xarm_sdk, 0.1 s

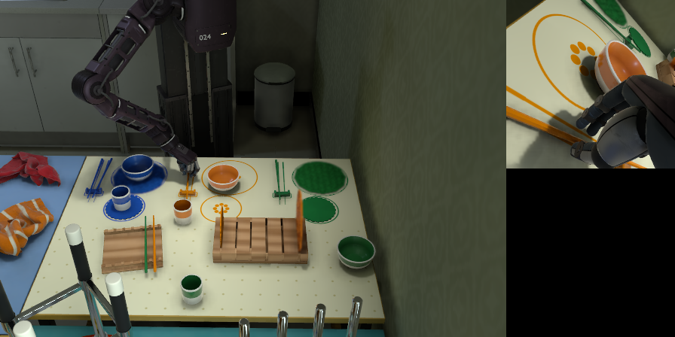R 212 -146 27, 5 -4 -100, 58 82 0, 14, tips 13 25 105, 20 51 107, 6 52 105, -8 35 52, -18 34 46. Base. Camera 1644 -558 1177, -72 33 -61, 41 91 1
arm.set_servo_cartesian([211.6, -146.2, 27.4, -179.8, 3.4, 144.7])
arm.set_gripper_position(149)
arm.move_thumb(12.8, 25.1, 104.8)
arm.move_index(20.0, 51.5, 107.2)
arm.move_middle(5.6, 52.2, 105.5)
arm.move_ring(-8.0, 34.6, 51.7)
arm.move_little(-17.9, 33.8, 46.5)
base.move(0.0, 0.0, 0.0)

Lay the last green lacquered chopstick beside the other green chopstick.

arm.set_servo_cartesian([220.8, -153.8, 51.0, -177.2, 3.4, 139.3])
arm.set_gripper_position(143)
arm.move_thumb(12.8, 26.3, 104.3)
arm.move_index(20.0, 53.4, 105.5)
arm.move_middle(5.6, 51.9, 105.5)
arm.move_ring(-8.0, 34.6, 54.1)
arm.move_little(-17.9, 32.7, 48.5)
base.move(0.0, -0.1, 0.0)
